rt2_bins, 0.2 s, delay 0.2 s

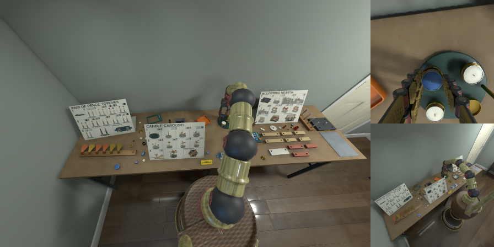R 646 -455 65, 0 -1 -100, -38 -93 1, 36. Base. Camera 50 158 938, 57 -22 -79, -36 -93 0

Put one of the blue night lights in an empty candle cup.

0 128 128 127 129 128 128 194 128 128 128
